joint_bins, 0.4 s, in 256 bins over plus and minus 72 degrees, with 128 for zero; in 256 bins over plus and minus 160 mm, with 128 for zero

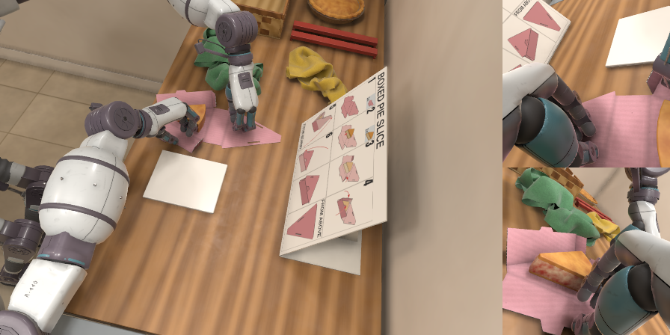R joints 110 45 -78 130 -137 58 -133, 651 33 30, 26 17 -95, 68 67 30, 19, tips 21 35 154, 29 74 155, 6 75 155. L joints 130 43 -97 92 108 -54 -21, 802 93 21, -5 1 -100, -42 91 3, 9, tips 21 -42 153, 30 -70 153, 6 -73 153. Torso joints 294. Camera 756 -633 857, 9 56 -82, 99 0 10

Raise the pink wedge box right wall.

132 125 130 126 133 131 127 12 128 132 127 128 128 128 128 128 128 128 128 128 128 128 128 128 10 128 133 129 128 127 129 128 127 128 128
